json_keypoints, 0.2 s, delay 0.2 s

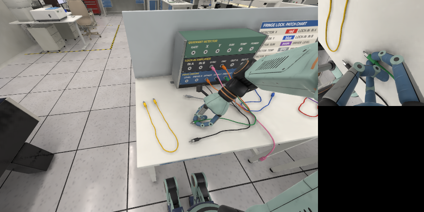R 331 -7 873, -7 51 -86, 13 -85 -52, 19, tips 0 29 108, 11 3 144, -11 3 144. Base. Head -9 49. Camera 96 198 1276, 65 -10 -75, -15 -99 0
{"arm": {"points": [339.5, -68.8, 975.8, 328.5, 9.2, 883.2, 333.6, -23.6, 863.1], "thumb": [0.0, 29.1, 108.2], "index": [10.8, 3.4, 143.8], "middle": [-11.5, 3.2, 143.9]}, "base": [0.0, 0.0, 0.000], "head": [-0.150, 0.851]}

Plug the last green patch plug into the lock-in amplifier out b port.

{"arm": {"points": [339.7, -68.3, 980.2, 329.4, 4.4, 884.5, 332.7, -17.2, 871.1], "thumb": [0.0, 29.3, 108.7], "index": [-2.2, 6.4, 138.8], "middle": [1.6, 6.1, 139.9]}, "head": [-0.153, 0.851]}
